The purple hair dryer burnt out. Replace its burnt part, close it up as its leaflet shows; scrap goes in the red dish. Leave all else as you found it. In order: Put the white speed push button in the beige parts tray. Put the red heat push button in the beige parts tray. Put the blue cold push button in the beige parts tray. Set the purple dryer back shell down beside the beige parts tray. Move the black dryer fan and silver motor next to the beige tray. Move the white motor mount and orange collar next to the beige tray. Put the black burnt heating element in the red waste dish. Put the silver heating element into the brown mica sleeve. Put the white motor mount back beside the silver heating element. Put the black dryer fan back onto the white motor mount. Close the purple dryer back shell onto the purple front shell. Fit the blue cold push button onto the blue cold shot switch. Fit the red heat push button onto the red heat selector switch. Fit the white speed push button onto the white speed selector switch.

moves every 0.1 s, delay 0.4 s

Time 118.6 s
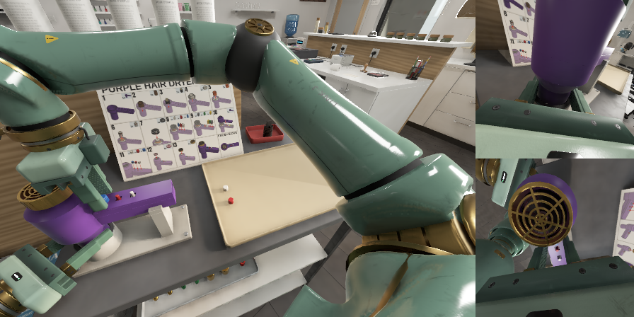C538 R441562298500600500464500593030e510509322 L431584297541508591591500459053e405592176 E458539

R549506522
R549511522
R549515521
R548519521
R546522520
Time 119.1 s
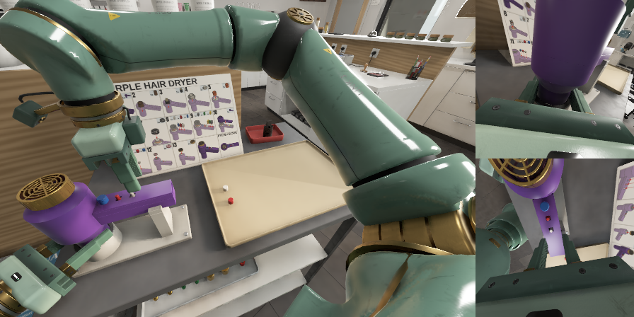C539 R457558305499600500464500593030e524506328 L431584297541508591591500459053e405592176 E458539

R544526519
R542531518
R537536516
R529541513
R519540508
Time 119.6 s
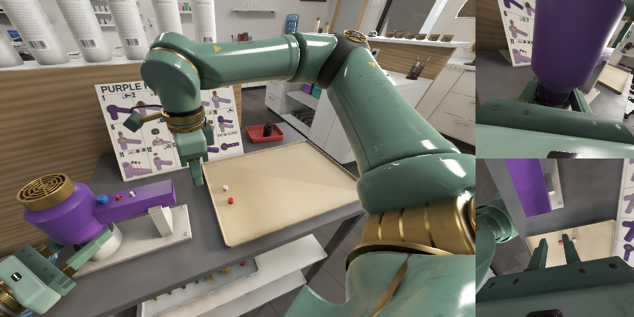C539 R483568317499600500464500593030e551512337 L431584297541508591591500459053e405592176 E458539

R509533503
R503521500
R501508499
hold
R500500500
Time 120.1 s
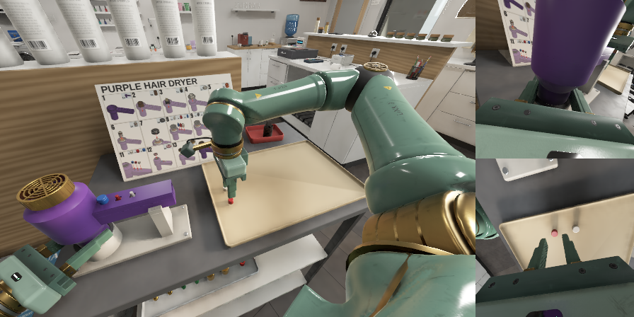C539 R498588325500600500464500593030e569525339 L431584297541508591591500459053e405592176 E458539

hold
R500503500
R500509500
R500513500
R501513500
R501509499e498499500
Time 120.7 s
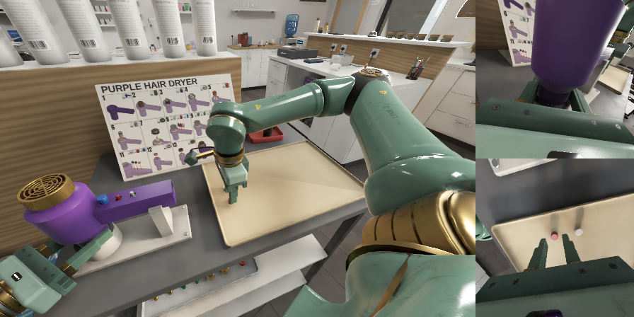C538 R498592325500600500464500593030e569527339 L431584297541508591591500459053e405592176 E458539

Re500499500
hold
R500499500
R500500500500500500478
hold
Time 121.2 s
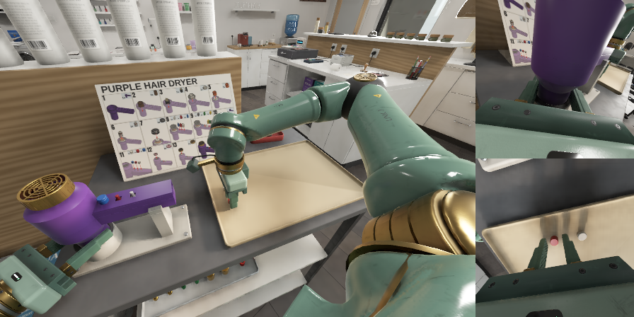C539 R499598325500600500464500593030e569529340 L431584297541508591591500459053e405592176 E458539

hold
hold
hold
hold
R500487500
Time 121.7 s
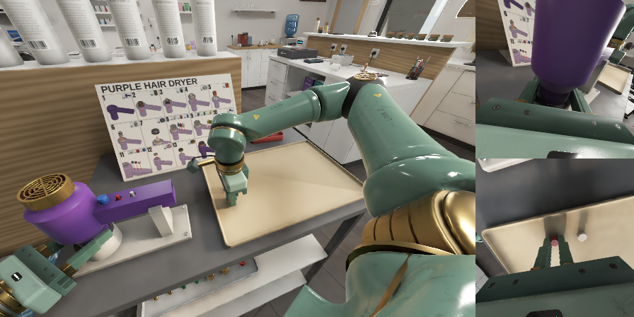C538 R499598325500600500464500593015e569529340 L431584297541508591591500459053e405592176 E458539

R500476500
R500474500
R500478500
R500486500
hold
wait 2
